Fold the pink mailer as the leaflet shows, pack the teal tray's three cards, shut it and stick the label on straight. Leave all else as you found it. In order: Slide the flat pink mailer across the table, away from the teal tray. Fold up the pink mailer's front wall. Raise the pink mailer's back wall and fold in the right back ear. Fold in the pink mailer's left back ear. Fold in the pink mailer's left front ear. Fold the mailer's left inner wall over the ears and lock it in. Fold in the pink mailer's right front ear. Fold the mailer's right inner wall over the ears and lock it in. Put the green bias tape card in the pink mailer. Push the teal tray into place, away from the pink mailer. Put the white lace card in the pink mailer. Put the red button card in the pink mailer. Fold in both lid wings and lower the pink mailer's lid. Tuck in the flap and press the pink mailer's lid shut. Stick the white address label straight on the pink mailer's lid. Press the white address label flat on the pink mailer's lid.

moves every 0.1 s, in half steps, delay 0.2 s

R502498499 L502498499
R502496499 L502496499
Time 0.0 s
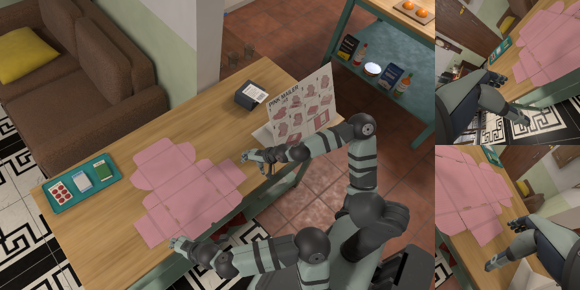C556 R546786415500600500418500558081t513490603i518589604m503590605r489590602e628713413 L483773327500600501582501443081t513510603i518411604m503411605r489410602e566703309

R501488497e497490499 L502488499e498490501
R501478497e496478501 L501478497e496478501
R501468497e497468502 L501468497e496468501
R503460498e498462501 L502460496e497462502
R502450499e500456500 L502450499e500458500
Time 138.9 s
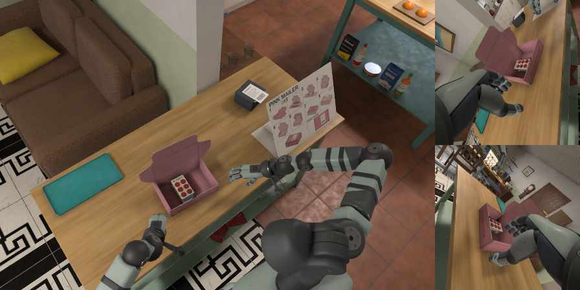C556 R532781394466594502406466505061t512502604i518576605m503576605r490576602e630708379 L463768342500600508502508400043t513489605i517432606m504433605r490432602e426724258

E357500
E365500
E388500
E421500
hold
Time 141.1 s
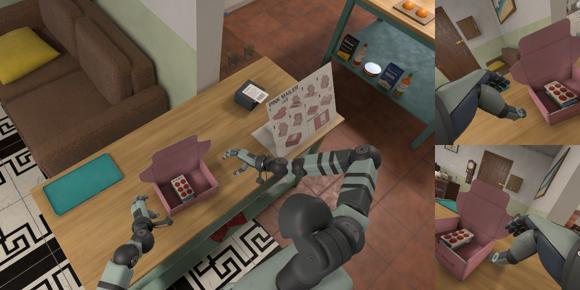C556 R522777411434575497447457573062t512502604i518576605m503576605r490576602e625715383 L449769365526582551566524429062t512498605i518424606m504424605r490424602e429734255

R482492536472542523500 L472504547525460469500e518548532
R480490535471544524500 L472504547524458471500
R479490537471544524500 L472504549524458471500
R479492537472542523500 L472506549525458469500
R480492535472542523500e461516513 L475504546524460471500
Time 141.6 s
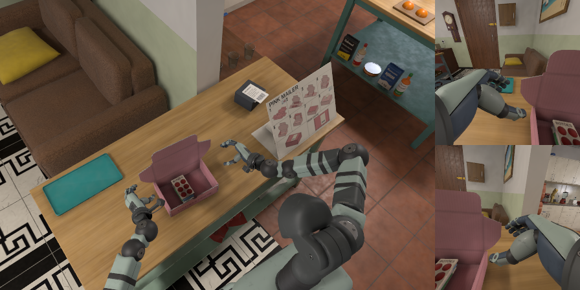C556 R516774422420560509490472596062t512502604i518576605m503576605r490576602e618719386 L441770379521561576592513464062t512498605i518424606m504424605r490424602e432745262

R478490534471544524500 L486502527516476483500
R482490531472540523500
R487492518483526514500
L500496496
L501496498
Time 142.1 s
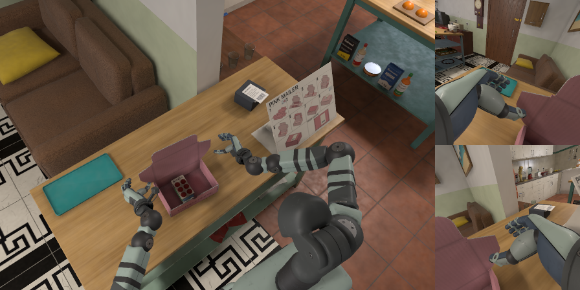C556 R510772432416547526529499596062t512502604i518576605m503576605r490576602e608722389 L436771387512547587599500486062t512498605i518424606m504424605r490424602e437752271

R503498499
hold
hold
R500496496
R501496494 L502496496
hold
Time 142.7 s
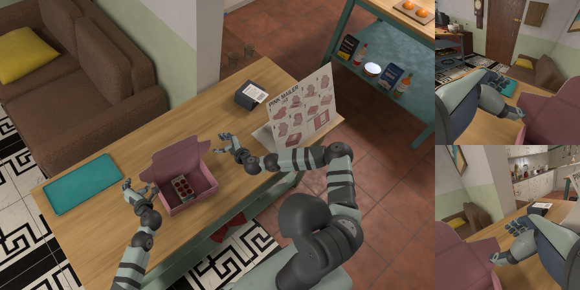C556 R510772433416547528531500595062t512502604i518576605m503576605r490576602e607722389 L436771387512547587599500486062t512498605i518424606m504424605r490424602e437752271

hold
hold
R487508505t500505500i500496500m500496500r500496500 L504508515t500498500i500503500m500503500r500503500
R473518512t500507500i500493500m500493500r500493500 L505516533t500494500i500506500m500507500r500507500
R463522514i500490500m500490500r500495500 L505520542t500491500i500509500m500510500r500510500
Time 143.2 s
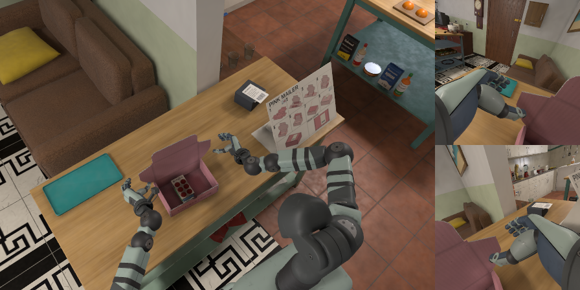C556 R510772432416547527531500595062t512502604i518576605m503576605r490576602e607722389 L436770387512547587599500486062t512498605i518424606m504424605r490424602e437752271

R465522515t500506500i500495500m500495500r500495500 L505520542t500491500i500504500m500505500r500505500
R466522513t500505500i500495500m500496500r500495500 L506518540500498500500t500497500i500504500m500505500r500504500e522514543
R470518513t500508500i500496500 L507514534t500497500i500503500r500502500e522512538
R481510507t500500501i500499500m500499500r500499500 L504510520m500502500
Rt500501500i500499500r500499500 L502502505t501487498i500508499m500504499
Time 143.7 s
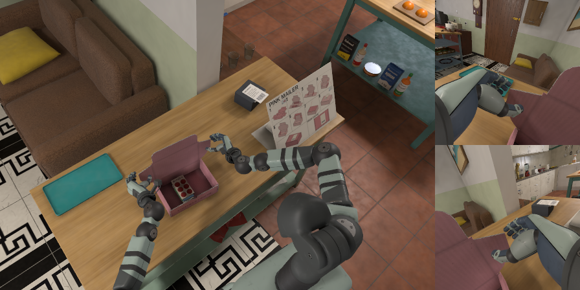C556 R502778437416547527531500595044t513511604i518567605m503567605r490569602e597725390 L437775398512547587599500486045t513489605i517431606m504432605r490432602e441754281

Rt500499500m500499500 Lt500499500i500501500m500501500
R502498496t500501500i500498500r500498500 Lt500494499i500504499m500503499r500503500
Rt500504500i500495500m500495500r500495500 Lt501487497i500509498m500506499r500507500
Rt500505500i500495500r500495500 Lt500498500i500503500m500503500r500503500
Rt500505500i500495500m500495500r500495500 Lt500498501i500503501m500504501r500504500
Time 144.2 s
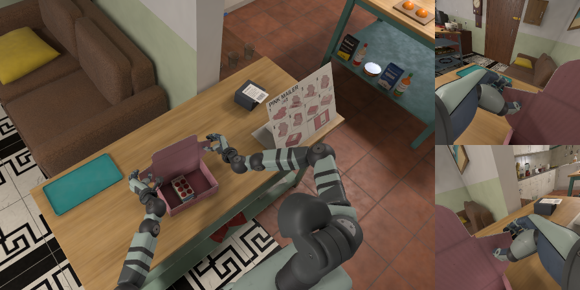C556 R499779438416547527531500595040t513513604i518565605m504566605r490566602e594726390 L438777401512547587599500487034t513483604i517437605m504436605r490434602e442755284

Rt500504500i500495500m500495500r500495500 Lt499501501i500501501m500503501r500506500
Rt500504500i500495500m500495500r500495500 Li500504500m500504500
Rt500504500i500495500m500495500r500495500 Lt500496500i500505500m500505500r500506500
Rt500504500i500495500m500495500r500495500 Lt500501500i500504500m500505500r500500499
Rt500505500i500495500m500495500r500495500 Li500504500m500505500
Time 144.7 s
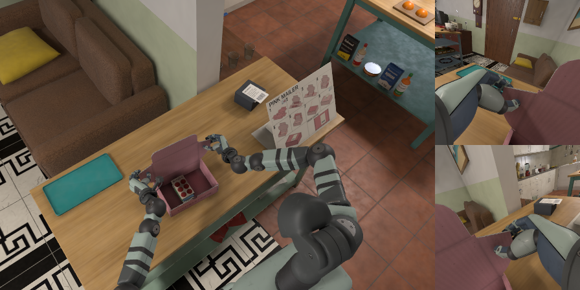C556 R499779438416547527531500595026t513519605i518557605m504558605r490558602e594726390 L437777401512547587599500487022t513478604i517444605m504442605r490442603e442755284

Rt500505500i500495500m500495500r500501500 Li500505500m500505500
Rt500499500i500494500m500495500r500501500 Li500505500m500505500
Rt500499500i500494500m500495500 Li500505500m500505500
Ri500497500m500495500 Li500505500m500505500
Ri500500499m500495500 Li500501500m500505500r500499500
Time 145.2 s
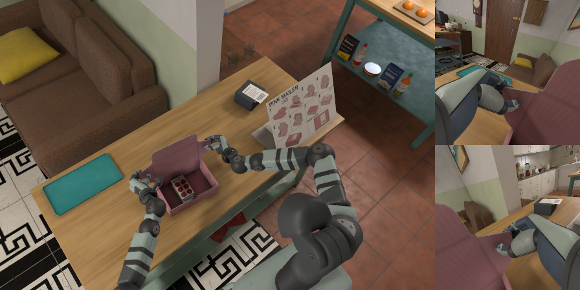C556 R499779438416547527531500595015t513523605i518550606m504551605r490557603e594726390 L437777401512547587599500487016t512478604i517450605m504450605r490442602e442755284

Rm500495500 Li500499500m500505500
Rt500504500i500498500m500499500r500499500 Lt501491499i500506498m500502499r500500501
Rt501515496i499492498m500498498r500497499 Lt502480494i499513495m500504497r500502500
Rt503526491i499485495m500495496r500496499 Lt503473490i499516493m500506495r500503499
Rt504531486i499482491m500492495r500495498 Lt502481493i499509496m500505497r500503499
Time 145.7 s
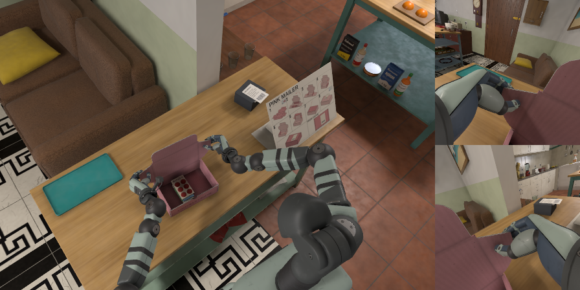C556 R499779438416547527531500595013t512522605i518548605m504545606r490556603e594726390 L437777401512547587599500487011t512478604i518453605m504456606r490441602e442755284

Rt504526488i499486493m501491495 L499498497500500500500t502483494m500507497
R504498500t504525488m501490495 Li499506498
Lt503481493i500508497m501509496r500501500
R504498500 Lt504478491i500510496m502509495r500502500
R504498500r500498500 L500500496t504475489i499511495m502509495
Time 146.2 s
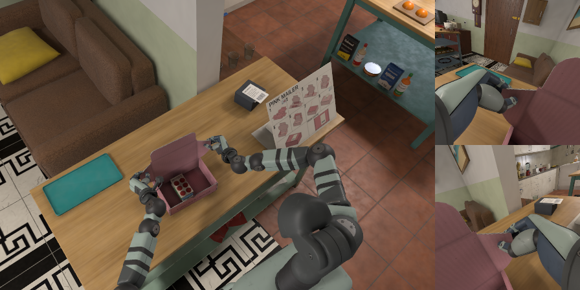C556 R499779437416547527530500595000t512530603i517541603m504544604r490552601e594726390 L438776401513547587599500486001t512472603i517459603m503456605r490445601e442755284

Lr500502500
R505498498 L500498496t503474488i496511495m499511494r500502500
Lt503474488i496512495r500502500
R506498496 L501498492502496501500
R507498494501506503500t504524489r501497499 L502500490502494501500t505473487r500502500
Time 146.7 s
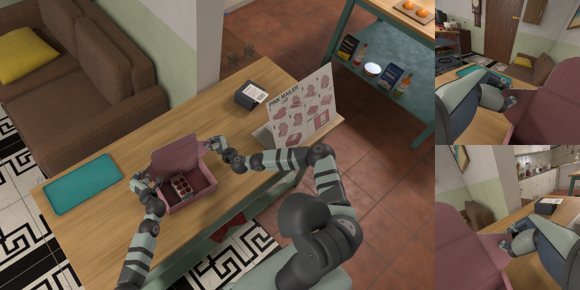C556 R499779437416547527530500595000t512530603i517541603m504544605r489551601e594726390 L438777401513547587599500486000t513471603i519461604m506457605r490447601e442755284

R508498493 L502500490502494501500
R507498494501506503500 L500500491502494501500
R506498496 L500500491t505472487m503509495r501502499
R505498498
hold
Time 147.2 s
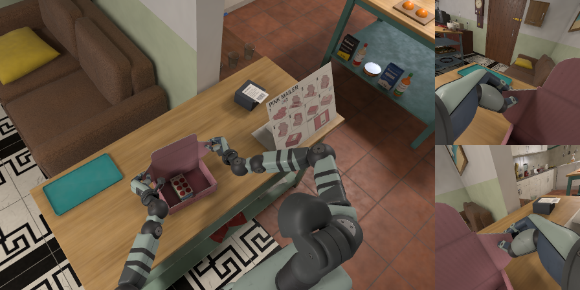C556 R500779436416546529533500594000t512530603i517541603m504544605r490551601e594727390 L439777399510546588599500488000t512472604i518462604m502459604r489449601e442755283

hold
R504500495503506503500 L500500496503494499500
R505502489504512506500 L501502492507490499500
R504502482502514505500 L509502489506488501500
R501502474499514502500 L517502486502486501500
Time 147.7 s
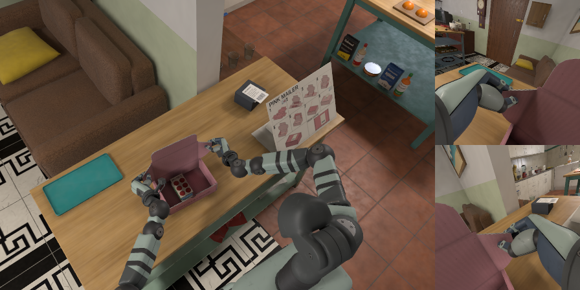C556 R500779435416544532535499594000t512530603i517541603m504544604r490551601e594727390 L439777399509544589600500491000t512472604i518462604m502459604r490450601e443755284

R498502471500514500500i499490495m501490494 L524500486500484500500
R492502468500514500500t505524489i499487495m501488494r500497499 L526502490500484500500m503510494r500501500
R486502467499514502500 L531502494500484500500
R481500469499512502500 L534502498500484500500t504474487i498512493e524496548
R477502472500514500500 L535502505500482500500
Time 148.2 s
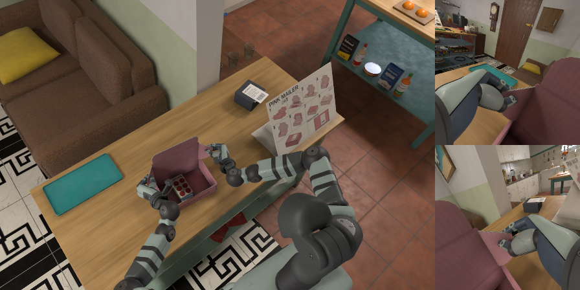C556 R500780430421542543547499588000t513532603i519541604m504544605r490549601e591729390 L443777396497542591600500504000t512470603i518461604m502459604r490450601e444755288

R474504475498516499500 L533502508500482500500
R470504478497518501500i499485492m503492495r500500501 L531502514500482500500
R473504481499516502500 L528502515500484500500
R480504487500510500500 L522502510500490500500
R485502489t501524488r500499500
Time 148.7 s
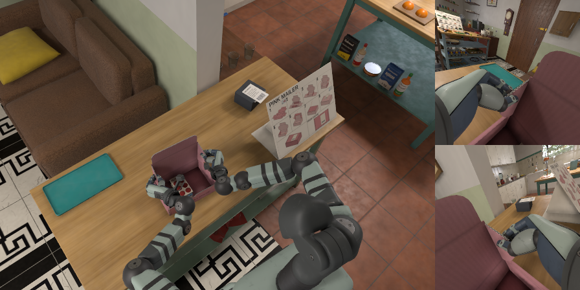C556 R496780425428542555561500579000t515531603i517542605m505541603r490548601e582735388 L449777397481542589598500521000t514470603i517459604m502461603r490451601e450751301

Lt501475487i499516492m502508496r500501500
hold
hold
R488502488499494502500t500524489i499484492m498490495r500499500 L515502505502504501500t499475488m500507496r500501500
R486504483500494504500 L520502505504504500500
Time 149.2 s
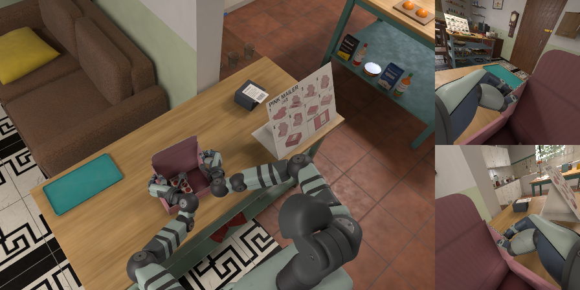C556 R495780425431542559564499577000t515531603i517542605m507542604r490547601e579738387 L450777398477542588597500525000t515470603i517459605m504460604r490451601e453749306

R490510478 L524508495
R496516474t500522489m502493496r500499500 L525512487500504500500m503509495r500501500
R500520471 L527518484
R500522471 L530520483
R499524473 L530522483
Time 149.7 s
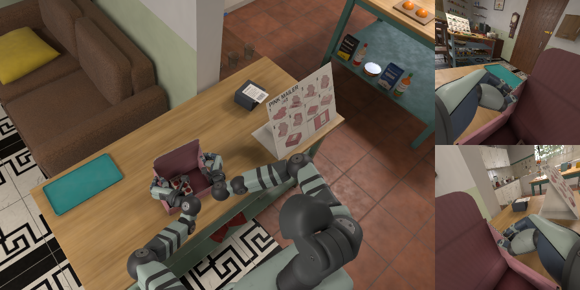C556 R496781422430540559564499576000t515532603i518543605m502542604r490546601e578737387 L452779395476541588597501526000t514469603i517458605m502460604r489452601e453747308

R498524475 L527522484
R497526477t498521490m502492496r500499500 L525524483t499477489m503510494r501502500e498494504
R496528479 L524526485e497496501
R496528479498494499500 L524528486e502502501
R496528479i497480490m498489494r500499500 L522528486
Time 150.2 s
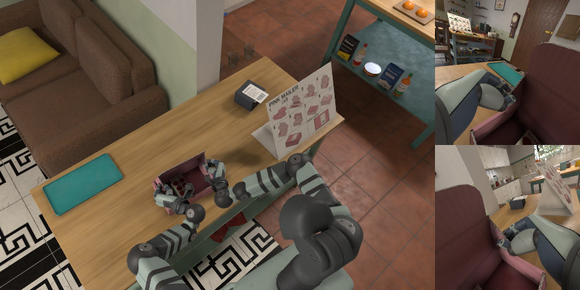C556 R499786417430540559564499577000t515532603i518544606m505543605r490545601e578736387 L455784390476540588597501526000t514469603i517457606m502459605r490452601e453743310

R496528480 L521528487t498477489i498519491r500502499
R495526482 L520528489i498520490
R493518486i497482491r500499500 L516518494
hold
hold
